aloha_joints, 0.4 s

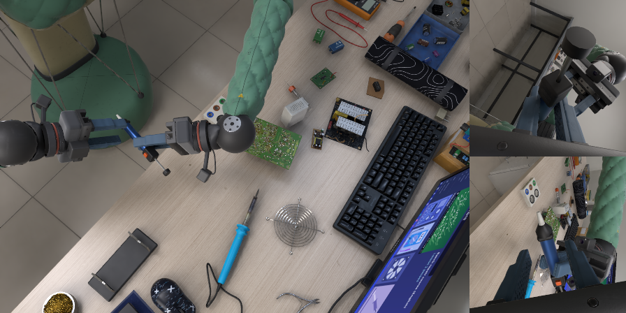R joints 81 72 -73 123 117 -40 53, 689 -223 219, 32 83 -47, 4 48 88, 43. L joints 91 18 -94 79 -11 71 11, 740 -201 205, -66 -72 -22, -2 -27 96, 18. Torso joints 474. Base. Camera 1111 -374 1036, -23 33 -92, 72 69 7
[1.594, 0.309, -1.635, 1.381, -0.186, 1.240, 0.186, 0.16, 1.407, 1.261, -1.279, 2.142, 2.051, -0.698, 0.917, 0.39, 0.474, 0.000, 0.000, 0.000]

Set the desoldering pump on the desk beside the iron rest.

[1.595, 0.309, -1.635, 1.383, -0.186, 1.238, 0.187, 0.00, 1.409, 1.222, -1.296, 2.142, 1.979, -0.678, 0.973, 0.39, 0.475, 0.000, 0.000, 0.000]
